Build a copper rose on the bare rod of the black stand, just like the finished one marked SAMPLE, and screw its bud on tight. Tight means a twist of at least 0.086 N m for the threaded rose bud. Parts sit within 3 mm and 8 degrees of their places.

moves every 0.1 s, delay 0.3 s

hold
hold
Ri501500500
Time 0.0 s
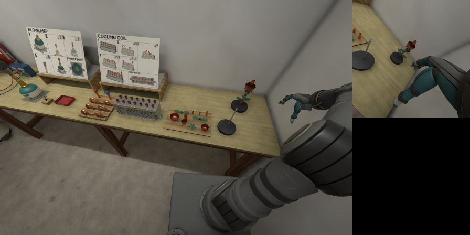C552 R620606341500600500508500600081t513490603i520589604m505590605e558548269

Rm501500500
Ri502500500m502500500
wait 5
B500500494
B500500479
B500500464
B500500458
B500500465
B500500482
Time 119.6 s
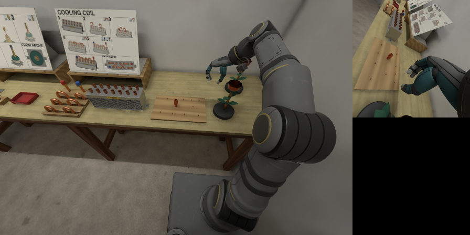C552 R537587370500600499421500561027t513520604i520560605m505559605e546547280

R450537507500494501500
R450537507500494501500e498507517
R451536507501493501500
R457532507501494500500
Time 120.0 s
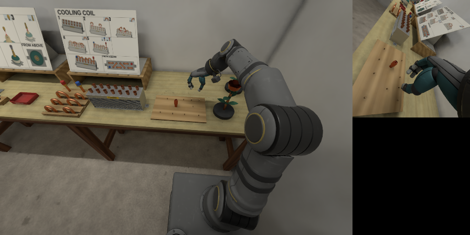C552 R519600373500600500416500554027t513520604i520559605m505559605e543548283

R465526506501495500500
R478516503
hold
hold
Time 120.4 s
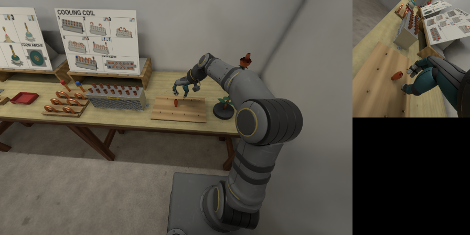C552 R503612375500600500412500548028t512519604i520560605m505560605e542551289

hold
hold
R500508498
R500516497499500500500
R500520497
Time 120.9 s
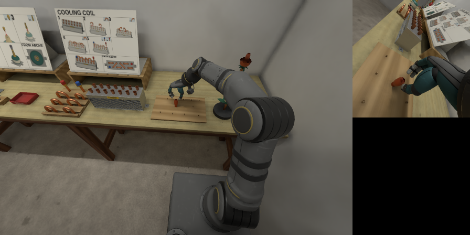C552 R498616376500600500411500546028t512519604i520560605m505560605e541552292

R500518498
R500512499
hold
hold
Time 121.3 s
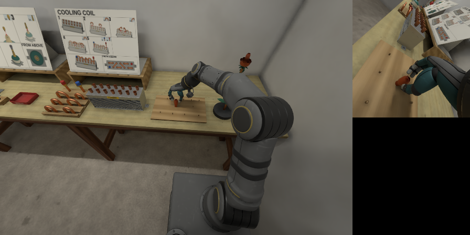C552 R498621375500600499411500546028t512519604i520560605m505560605e541553293

Rt500502500i500498500m500498500
Rt500504500i500496500m500495500
hold
Rt500504500i500496500m500495500
Ri500496500m500495500
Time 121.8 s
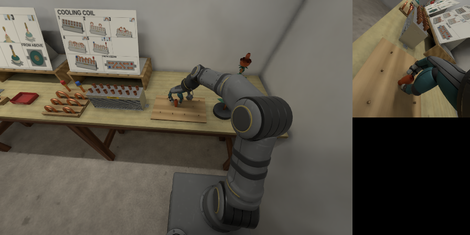C552 R497623375500600500411500546028t512519604i520560605m505560605e541553293

Rt500503500i500496500m500495500
Rt500498500i500496500m500501500
Rt500501500i500501500m500499500
Rt501505499i500499500m500497499
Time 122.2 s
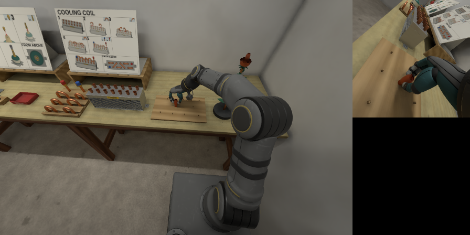C552 R497623375500600500411500546018t513524604i520555605m505554605e541553293

Rt501509498i500498499m500495498
Rt500505499i500498499m500497499
Rt500505499
Rt500506499i499497500m499497499
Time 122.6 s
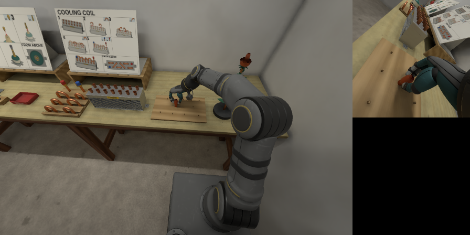C552 R497623375500600500411500546017t513523604i520553605m506553605e541553293

Rt500507498i499497499
Rt500508498i499496499m500495498
hold
R501499500
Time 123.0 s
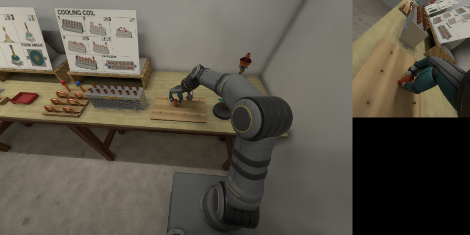C552 R497623375500600500411500546016t513524604i520553605m505552605e541553293

R501496500
R501491500e500491499
R501484500t501508498i500496499e500484500
R500477500e500477500
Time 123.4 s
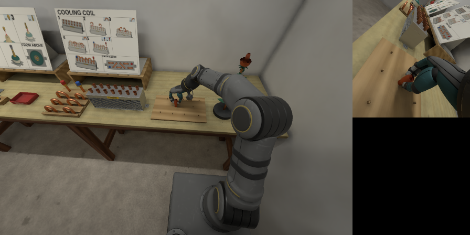C552 R497623375500600499411500546015t513525604i520553605m506552605e541553293

R500472500t501509498e500475499
R500468500m499494498e499474498
R501470500e499474498
R501473500i499495499e500475499
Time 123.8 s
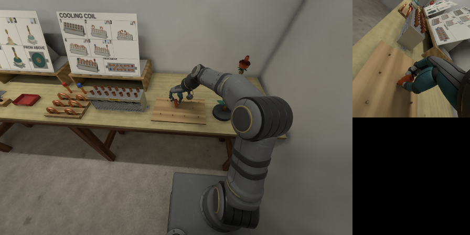C552 R501624373500600500411500546015t513525604i520553605m506552605e544554291

R501476500m500495498e500475500
R501476500e500475500
R501474500t500510497e500475500
R501475501e500475500
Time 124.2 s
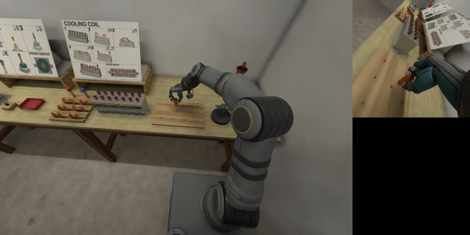C553 R501624371500600500411500546015t513525604i520552605m505551605e545556289

R501474501e500475500
R500475500e500475500
R500474500e500475500
R501475500e500475500
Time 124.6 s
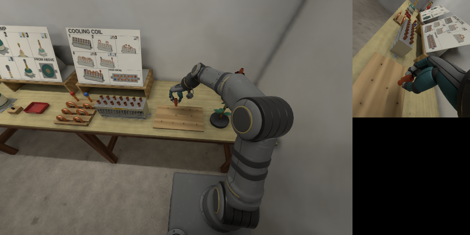C553 R504624373500600500411500546014t513525604i520552605m505551605e548556291

R501475500e500475500
R501476500e500475500
R501475500e501475500
R501475500e500475500
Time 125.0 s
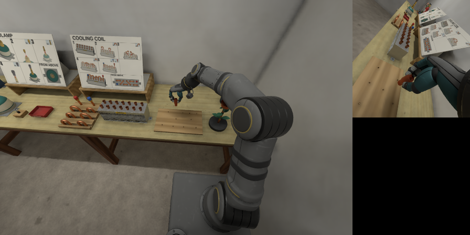C552 R500622374500600500411500546014t513525604i520552605m505551605e544554292

R501478500e500475501
R500483500e500478502
R500489500e501485502
R501495500e501494501
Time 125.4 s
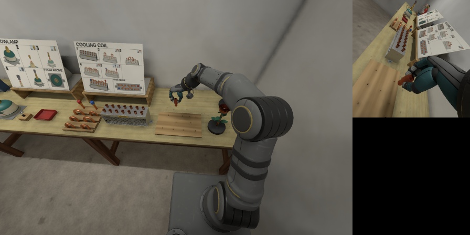C553 R498623374500600500412500547014t513525604i520552605m505551605e541554291

Re500499500
hold
hold
hold
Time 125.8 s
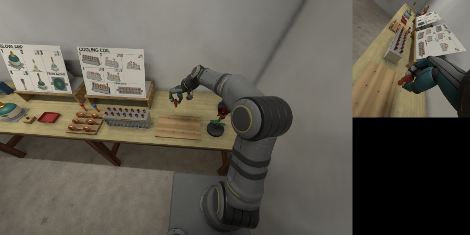C552 R501625374500600500412500547014t513525604i520552605m505551605e544554292

R509498499500495500500
R518497499500490500500
R529496498500485501500
R536496497500481501500
R540496496500479500500
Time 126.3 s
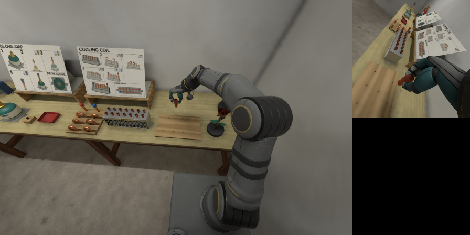C552 R501625374500600500411500546014t513525604i520552605m505551605e544555292

R541496496500479500500
R540496497500479500500
R540495497500478500500
R540495496500478500500
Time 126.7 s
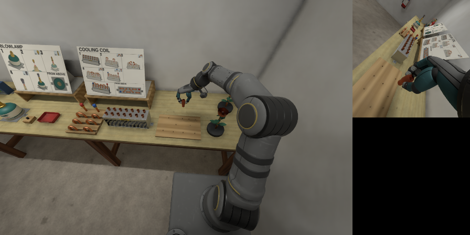C552 R512624373499600500403500526014t513525604i520552605m505551605e549556294

R541495496500478500500
R541496496500479500500
R540496496500478500500
R540497496500478499500
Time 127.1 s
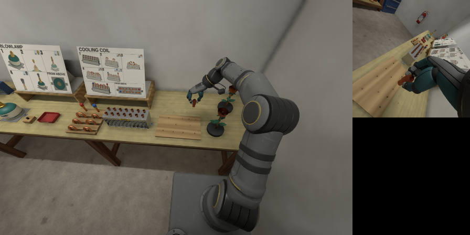C552 R526622371499600500400499499014t513525604i520552605m505551605e554560298

R540497496499478499500
R540498497499479499500
R539498497499479500500
R535499497500481500500
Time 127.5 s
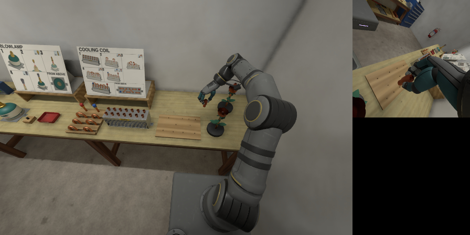C552 R540621370499600501404499473014t513525604i520552605m505551605e559565302

R529500497500484500500
R518500498500490500500t501510497i499494498
R509500499
hold
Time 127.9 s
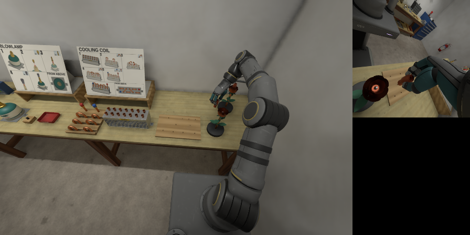C552 R554620368499600500414499449014t512525604i520552605m505551605e562573308

hold
hold
R509502495500500499500
R516506492
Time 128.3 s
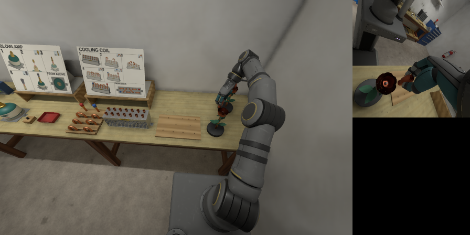C552 R559620368499600500419499442014t513525604i520552605m505551605e563575309

R518512491500500499500
R513516494
R506514497
R502509499
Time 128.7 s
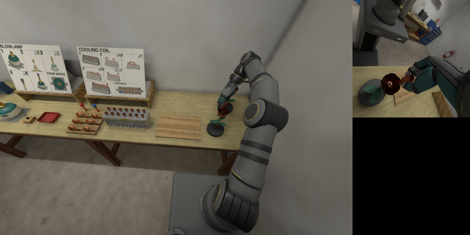C552 R562622366500600500419500442014t513525604i520552605m505551605e564574308

R501505500
R500503500
R500503500
R500504500
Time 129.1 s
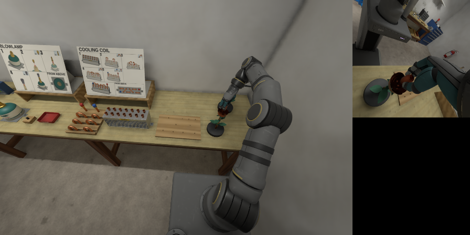C552 R564626365500600500419500442014t513525604i520552605m505551605e566574307

R500504500
R501504500
hold
R500501500
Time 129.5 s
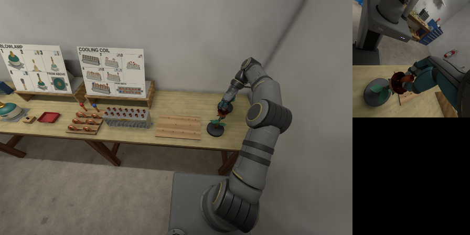C552 R564628365500600500419500442014t513525604i520552605m505551605e566574307

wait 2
R500500500500522500500
R500500500500544500500
R500500500501561500500
R500500500501565500500t501508498i498497499m500497499
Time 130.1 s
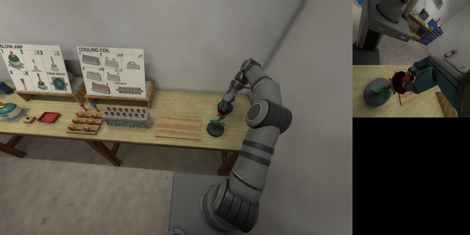C552 R565629365500600500419500442014t513525604i520552605m505551605e566574308

R500500500500566500500t502509498i498496499
R500500500500566501500t502511498
R500500500501565500500t502512497m500496499
R500500500501565500500
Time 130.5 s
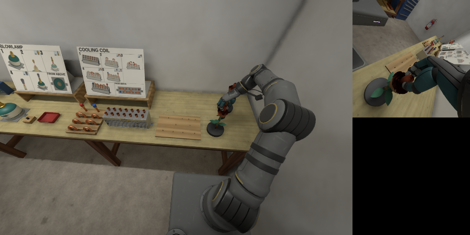C552 R564629365501600500400501500014t512524604i520551605m505551605e567563296

R500500500501565500500
R500501500500564500500
R499501499500555500500
R499500500501545500500
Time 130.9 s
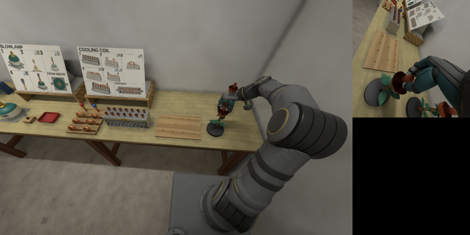C552 R564629365501600500430501572015t512524604i519552605m505551605e558552282

R499500500501538499500
R499500500500535499500
R498501501500534500500t502510497i499493498
R499501501500533500500
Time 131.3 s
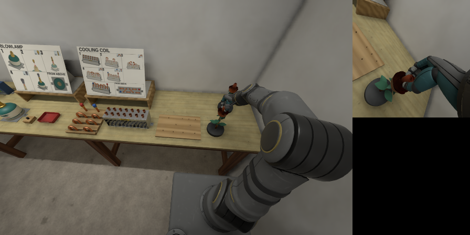C552 R565629365500600499487501599014t512525604i519553605m505552606e548547273

R499500501500534499500
R499500501499540499500
R499500501500550499500
R500500501500559498500m500493498
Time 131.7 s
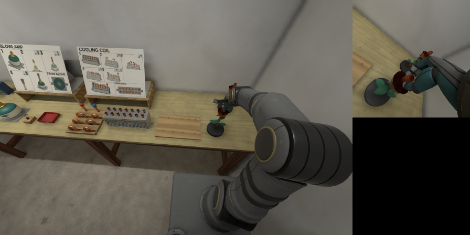C552 R565629365499600500536500593014t512526604i519553605m505552606e544546271

R500500501500564498500
R500500502500566498500
R499500501500566499500
R499500501499566499500
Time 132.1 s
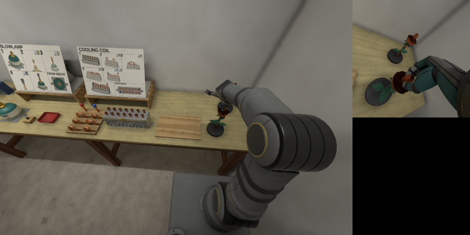C552 R565629365499600500580501560014t512526604i520553605m505552606e543548276

R499500501499566499500
R499500501499565499500
R499500501499565500500
R499500501499553500500t501505499i500497499m500497499
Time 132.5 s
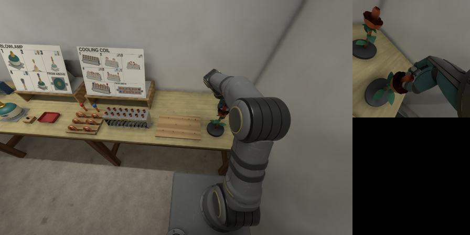C552 R565629365499600501600501493014t512525604i519552605m505551606e541555293

R499500501499532500500t499500500i500499500m500499500
Rt500499500i500501500m500501500
Rt500498500i499502500m500501500
R500500501t500498500i499502500m500502500
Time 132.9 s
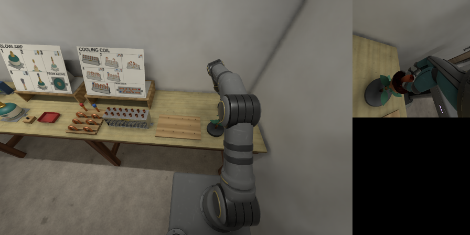C552 R565629365500600501559500419015t513525604i520553605m506552606e542567307

Rt500497500i500502500m500503500
Ri500503500m500504500
hold
Rm500503499
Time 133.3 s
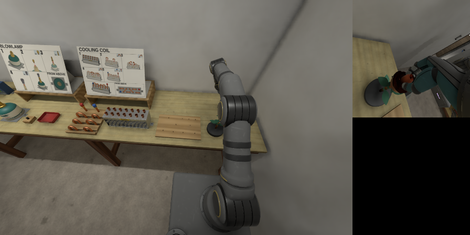C552 R564629365501600500549500413019t512523604i519555606m506553606e542569310

hold
Rm500501499
R501499500i501500500
R501499499500488500500
R501499499500467500500
R500499500500448500500
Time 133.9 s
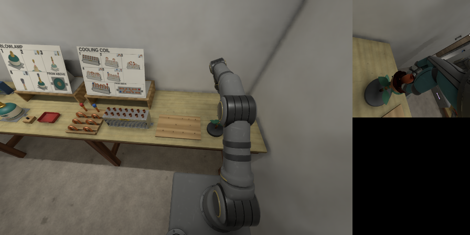C552 R564629365501600500550500413025t512521604i519558606m506559605e542570310

R500499500500438500500
R500499500499435500500
R500499499499434500500
R500499500500434500500
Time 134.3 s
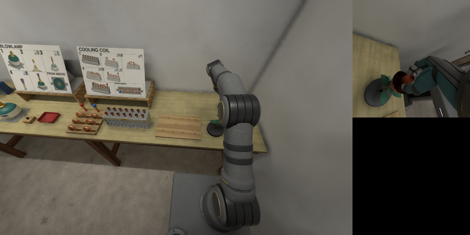C552 R565629365500600500574500433025t512521604i520558606m506559605e540564304

R500499500500434500500
R500499500500435500500
R500500499500436500500
R501500499500442501500
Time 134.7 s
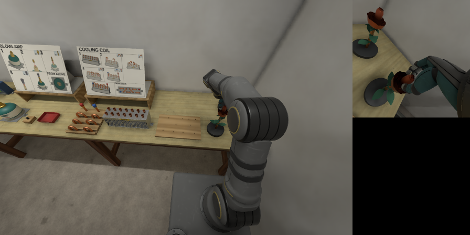C552 R565629365500600499600500497025t512521604i520558606m506559605e540552288

R501499500500452501500
R502499501501460501500
R502499501501464500500
R502499501501465500500
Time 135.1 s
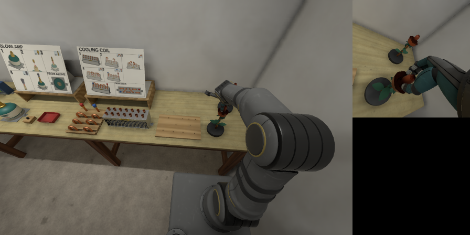C552 R564629365500600499566501575025t512521604i520558606m506559605e543547274

R502499501500465500500
R501499501500465500500
R500500501500463500500
R500499502500455501500
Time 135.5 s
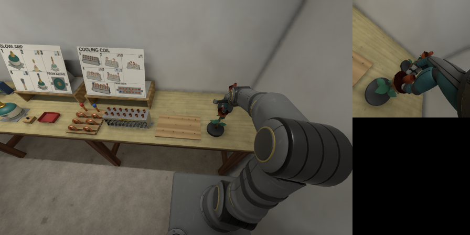C552 R564629365501600499524501597025t512521604i520558606m506559605e545546271

R500499502500445501500
R501499502501437501500
R501500501501434501500
R501500500500434501500e535527538
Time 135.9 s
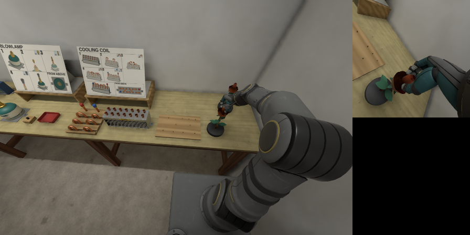C552 R565629365501600499479501598025t512521604i520558606m506559605e549547274

R501501499499434500500
R501501499499434500500
R501501500499434500500
R501500500499435500500
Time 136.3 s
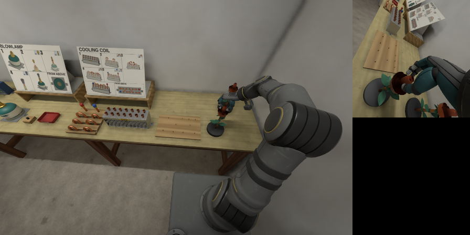C552 R564628365501600501417500555025t512521604i520558606m506559605e559554286

R501501500499437500500
R500500500499455499500
R500501500499476499500
hold
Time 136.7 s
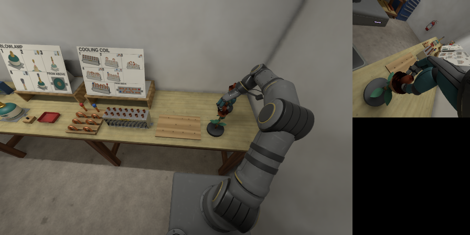C552 R564628365500600501402500478025t512521604i520558606m506559605e567567300

Rt501502500i500496499m500498500
Rt501505500i500493499m500495500
Ri500494500
Rt500504500i500496500m500495500
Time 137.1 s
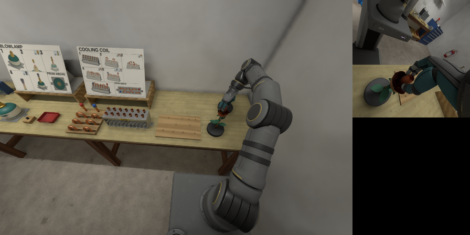C552 R565628365500600500419500442025t512521604i520558606m506559605e566574307

Rt500499500i500501500m500495500
Rm500495500
Rt500503499i499497499m500499499
Rt501509498i499495499m500499498
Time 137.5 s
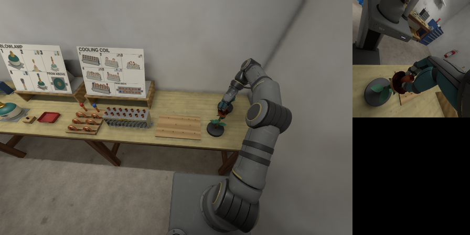C552 R565628365500600500419501442017t513524605i521553606m506553605e566574307

Rt500507499m500499499
hold
Rt500507498m499497499
Rt501508498i499495499
hold
Rm500497499
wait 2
R500499500500522500500
R500499500500545500500t500508498
R500499500500561500500t500509498
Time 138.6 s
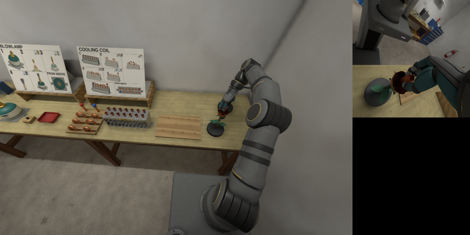C552 R565628365501600500419501442015t513525604i520552606m505552605e566574307

R500499500501565500500i499494498m500497499
R500499500501566500500t502510497
R500499500501566500500t502511497m500496499
R500499500501565501500
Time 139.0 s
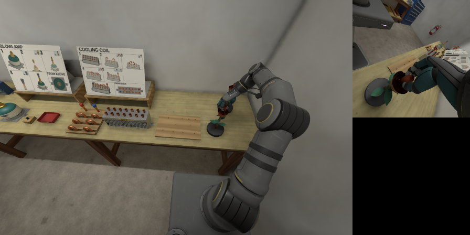C552 R564629365501600500401501489015t512524604i520552606m505552605e567567300

R500499500501565500500
R500500500501565500500
R500500499500563500500
R500500499500555500500
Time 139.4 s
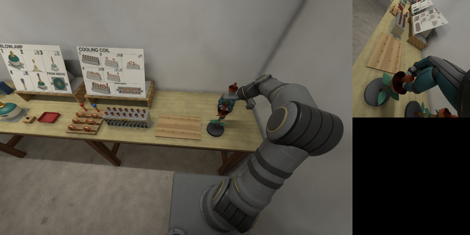C552 R565629365501600500424501565014t511524604i520551605m505551605e560554285

R500499500500545500500
R499500500501538499500
R499500500501535499500
R499499500500534499500t503509498i499493498m500495498
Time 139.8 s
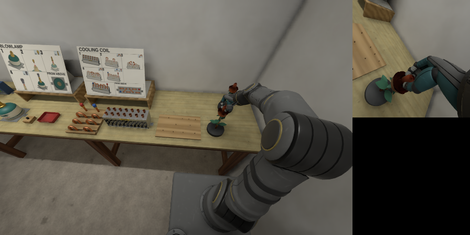C552 R565629365500600499487501599014t511526604i520552605m505552605e549547274

R499499501500534500500
R499499501500534499500
R499500501500540499500
R500500501500550498500
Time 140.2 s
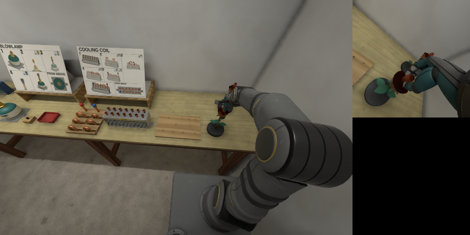C552 R565629365500600500531501595014t512526604i521552606m505553605e545546271

R500499502500559498500
R500499502500564498500
R500499501500565498500
R500499501500566498500
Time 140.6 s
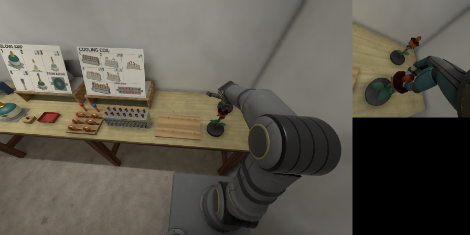C552 R565629365499600500568501573014t512526604i521553606m505553605e543547274

R500499501499566499500
R500499501499566499500t503510497i498493498
R500499501499565500500
R500499501499565499500
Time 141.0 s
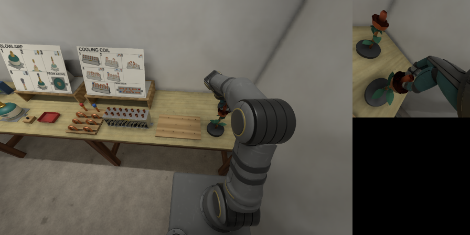C552 R565629365499600501600500503014t512525605i521552605m505552605e541552288

R500499501499553499500t502505499i499496499m500498499
R500499501499532500500t499500500i501500500m500499500
R500499500t500499500i500501500m500501500
Rt500498500i500501500m500501500
